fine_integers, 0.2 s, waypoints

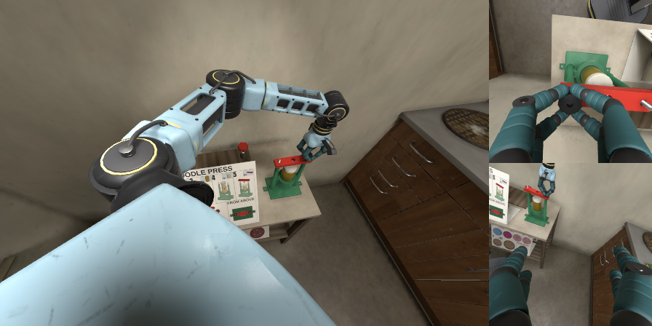R 456 -336 453, 45 68 -58, 89 -33 31, 112, tips 19 -66 131, 19 66 131, -19 66 131, -19 -66 131. L 554 188 249, 0 0 -100, -89 45 0, 0, tips 20 6 129, 19 -10 130, -19 -8 130, -19 8 130. Base. Head 49 54. Camera 103 53 754, 38 44 -81, 75 -66 0
45641,-33573,45266,-19876,-16257,-12719,11170,1857,-6584,13116,1857,6568,13122,-1857,6568,13122,-1857,-6568,13122,55416,18830,24865,-16460,26684,27,26,1962,645,12922,1857,-1000,12964,-1857,-800,12990,-1857,814,12964,0,0,0,8492,9489

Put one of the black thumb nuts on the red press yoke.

45613,-33579,45273,-19872,-16254,-12724,11170,1857,-6583,13116,1857,6567,13122,-1857,6567,13122,-1857,-6567,13122,55328,18787,24822,-16420,26722,41,0,1878,409,12823,1857,-528,12737,-1857,-313,12790,-1857,340,12760,3,-3,-2,8472,9487
